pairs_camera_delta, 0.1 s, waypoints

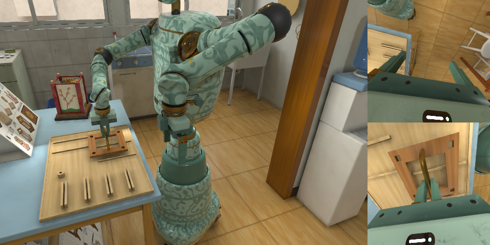R -370 56 1192, -6 84 54, 93 -15 34, 11. L -29 77 747, -3 87 49, 39 46 -80, 110. Base. Camera 717, 2 -88 -48

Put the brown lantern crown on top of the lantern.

R: position x=-5 y=-16 z=-3 rotation rx=+0.4 ry=+0.1 rz=-0.5 grip=-11 | L: position x=+1 y=+0 z=+0 rotation rx=-0.1 ry=-0.1 rz=+0.2 | base forward=+0 left=+0 turn_left=+0.0
